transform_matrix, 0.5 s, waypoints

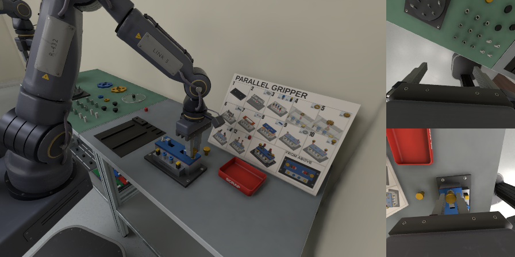R 301 -504 98, 0 0 -100, -94 35 0, 25. L 434 296 230, 0 0 -100, 0 -100 0, 110. Base. Camera -172 -666 494, 80 28 -53, 35 -94 4
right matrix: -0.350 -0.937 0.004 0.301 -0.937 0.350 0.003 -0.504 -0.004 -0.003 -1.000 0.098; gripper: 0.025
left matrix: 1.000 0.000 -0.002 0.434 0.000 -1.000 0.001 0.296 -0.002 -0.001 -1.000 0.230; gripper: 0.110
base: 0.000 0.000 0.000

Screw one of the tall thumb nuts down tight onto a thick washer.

right matrix: -0.997 -0.081 -0.006 0.301 -0.081 0.997 0.003 -0.502 0.005 0.004 -1.000 0.098; gripper: 0.000
left matrix: 1.000 0.000 -0.003 0.434 0.000 -1.000 0.000 0.296 -0.003 0.000 -1.000 0.230
